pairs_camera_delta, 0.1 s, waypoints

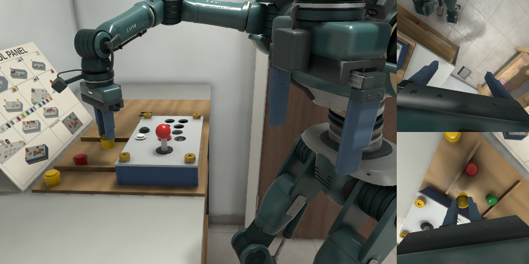R -222 1 734, 1 91 42, -71 -29 64, 23. L 121 3 335, 1 91 42, 32 39 -86, 110. Base. Camera 401, -1 -91 -42

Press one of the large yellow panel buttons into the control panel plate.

R: position x=+73 y=-49 z=+15 rotation rx=+0.1 ry=-9.5 rz=-4.9 grip=-23 | L: position x=+0 y=+0 z=+0 | base forward=+0 left=+0 turn_left=+0.0
